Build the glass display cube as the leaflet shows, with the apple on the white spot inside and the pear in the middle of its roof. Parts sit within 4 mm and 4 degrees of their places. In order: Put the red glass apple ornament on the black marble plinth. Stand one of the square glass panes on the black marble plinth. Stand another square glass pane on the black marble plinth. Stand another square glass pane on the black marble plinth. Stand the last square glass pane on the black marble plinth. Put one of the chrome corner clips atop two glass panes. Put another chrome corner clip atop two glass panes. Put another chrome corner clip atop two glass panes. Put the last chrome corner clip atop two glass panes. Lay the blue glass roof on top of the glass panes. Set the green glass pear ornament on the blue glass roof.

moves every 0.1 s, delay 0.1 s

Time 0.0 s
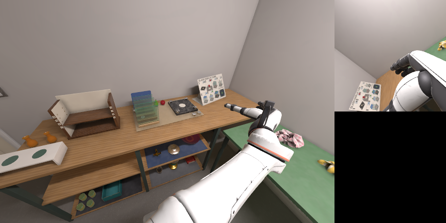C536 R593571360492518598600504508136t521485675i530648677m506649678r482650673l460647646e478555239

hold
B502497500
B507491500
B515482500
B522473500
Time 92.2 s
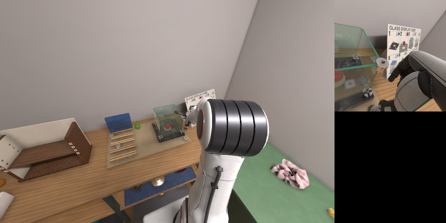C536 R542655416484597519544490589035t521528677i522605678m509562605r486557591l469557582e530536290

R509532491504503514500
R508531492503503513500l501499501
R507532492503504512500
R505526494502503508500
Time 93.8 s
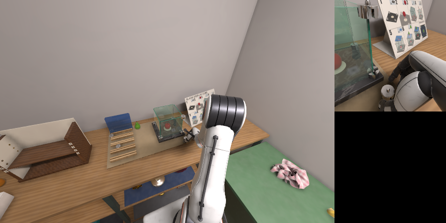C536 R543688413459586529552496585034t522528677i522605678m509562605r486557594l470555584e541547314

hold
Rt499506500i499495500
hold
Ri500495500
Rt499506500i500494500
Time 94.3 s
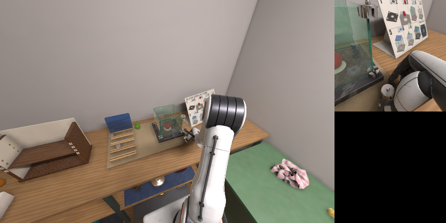C536 R543688413459587528552497585031t522529677i521602678m509562605r486557594l470555584e541547314

Rt499507499
Rt499507499i500495500
R500502501t499508499i500494500
Ri500494500
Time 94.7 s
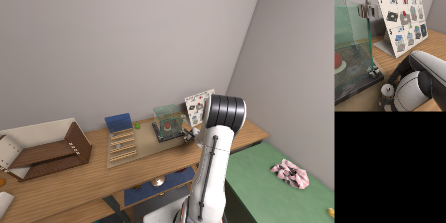C536 R543689413459587528552497585025t523532677i522596678m509562605r486557594l470555584e541547314

Ri500494500
Rt499507500i500494500
Ri500499499
Rt499503499
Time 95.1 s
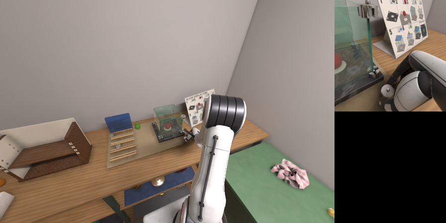C536 R543689413459587528552497585021t523534678i522590679m509562605r486557594l470555584e541547315

Rt499510498i501491498m500500499r500500498l500500499
Rt499518495i502483496m500499495r500500496l500500496
Rt500524494i503479494r500500496l501500496
Rt500524494m500500495r500500496l501501496
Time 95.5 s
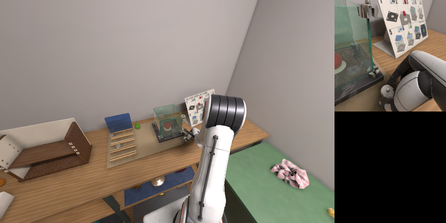C536 R543689413459587528552497585019t523534677i522588678m509561602r486557591l470556582e541547315

R500494500m500500495r500500496l501501496
R500482500500500499500r500500496
R500467499501500497500m500500496r500501496l500501497
R499455498503501495500t502521495i502483495m500500496r500501496l500501497
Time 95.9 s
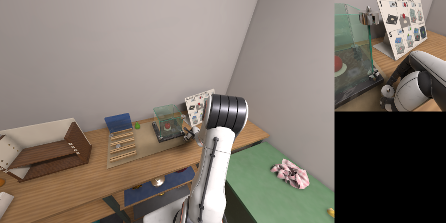C536 R543686413459587529552497585018t521535677i522588678m509562597r486557587l470557578e540546312

R498449498505502494500t503523495i503481494m500500496r500501496l500501497
R497446498505502493500m500500496r500501496l500501497
R497447498505502493500m500501496
R498447498504502495500r499502498l500501498
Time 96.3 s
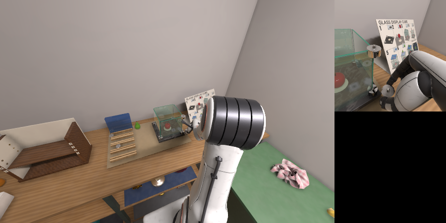C536 R543662413469588536554485583018t522536677i522588678m509562592r486558582l469558574e534537294

R498447498504502497500
R498448499504501498500m500501499r499502499l500501499
R497447501504501498500
R496447506504501499500
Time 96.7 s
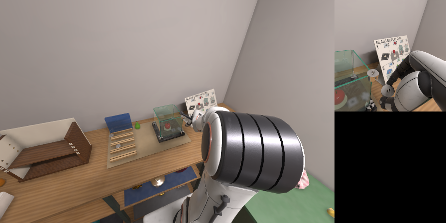C536 R543639413475587543556477580019t522536677i522588678m509563590r486560580l469559572e529534276

R491458517502500500500
R485474533498498501500
R481489545496497501500
R479496550496496501500
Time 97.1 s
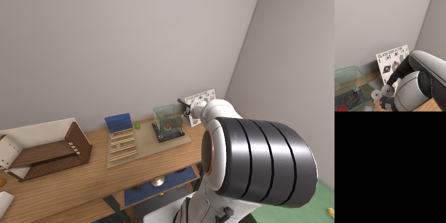C536 R539625421474586543555476580019t522536677i522588678m509564589r486560580l469559572e528534273

R480498549496497501500
R480498548497498502500
R481498549498498502500
R481499549498497502500
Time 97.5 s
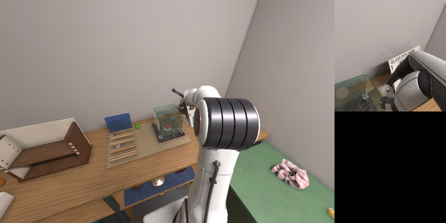C536 R529624444470589534551484584019t522536677i522588678m509564589r486560580l469559572e529537292

R481498548499496503500t504522495r500501499
R481498548500495505500
R484503545500494506500
R486512539499494507500
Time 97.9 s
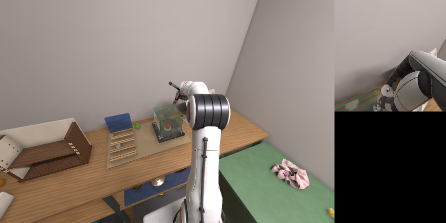C536 R520624465464589528546491588019t523536677i522588678m509564589r486561579l469560572e529545313

R491518527499495506500
R497519513500498504500
R501514502501500502500
R501507498
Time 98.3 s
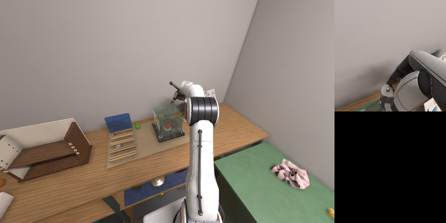C536 R516632474456587523541497591019t524536677i522588678m509564589r486561579l469560572e530555326

R501503499
hold
hold
hold
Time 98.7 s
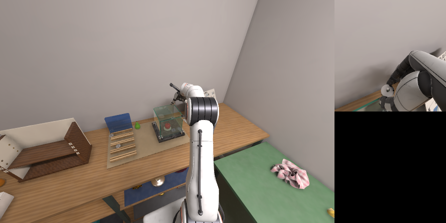C536 R516634475456587524541496591019t524536677i522588678m509564589r486561579l469560572e530555327

hold
hold
R500498498
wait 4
R501500500
R503500501
R504501502
R503501502500500501500
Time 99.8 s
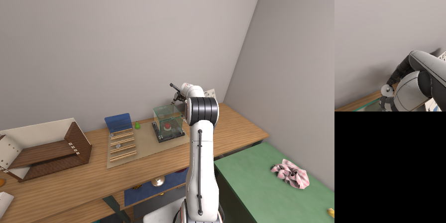C536 R517634475456587524541496591019t524536677i522588678m509564589r486561579l469560572e531556327

R502503501
R501504499
R500504498500500500500t501522494
R500504498
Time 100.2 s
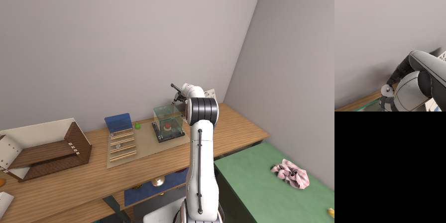C536 R518636476455586524541497591019t524536677i522588678m509564589r486561579l469560572e531557329

R500504499
R500504499
R499503498
R499504497
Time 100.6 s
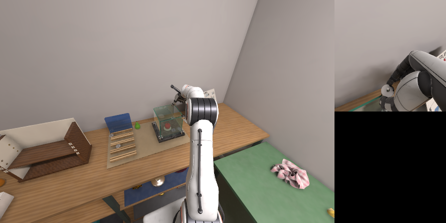C536 R518638476456586523541497591019t523536677i522588678m509564589r486561579l469560572e531557329

R500503498
R500503498
R500503498
R500502499
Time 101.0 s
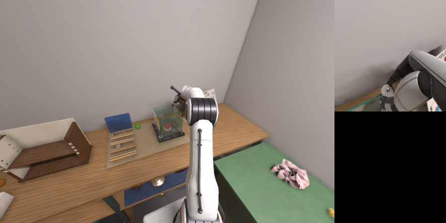C536 R518640475456586524541496591019t523536677i522589678m509564589r486561579l469560572e531557329

R500502499
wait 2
Rt500512497i501489497
R500503498t500501500i500499500
Rt500499500i500501500
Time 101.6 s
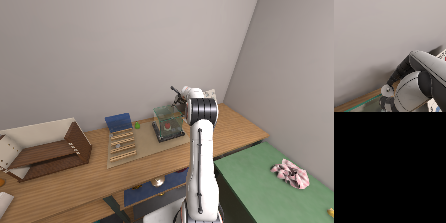C536 R518640476456586524541496591019t523536677i522589678m509564589r486561579l469560572e531557330

R500502498t500499500i500501500
Rt500498500i500502500
R499496499t500498500i500502500
R499485498500499500500t499493500i500511500m500500503r500499502l500499502
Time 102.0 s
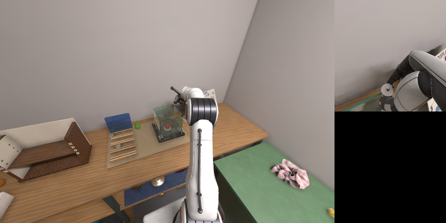C536 R518641475456586523541497591023t524533677i522591679m509564589r486561579l469560572e531558330

R496475496500498499500t498494500m500500506r500497509l501497508
R485474488502493498500t498498500m500497511r500499507l501498505
R472480480503487497500t498502500i499502500m499498511r500499504l502496505
R465490475503483496500t499503500m499500508r500497505l501499506
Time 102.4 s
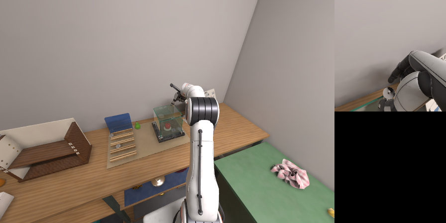C536 R515633473455587522537495593033t522528677i522602679m509563596r486559586l469557578e530555326

R464496476503482496500m500500503r500497505
R464499476503482497500m500501503r500499506
R463499474503482497500r500500502l500500502
R464499474503482497500r500501502
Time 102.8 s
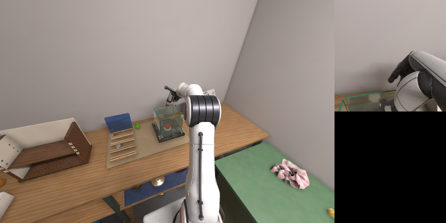C536 R499631463457589515512489599030t521531677i521602679m509561603r486556592l470556584e528550320

R463499475503482497500m500500501
R464499475502483496500
R463499474502482496500
R464499474503482497500
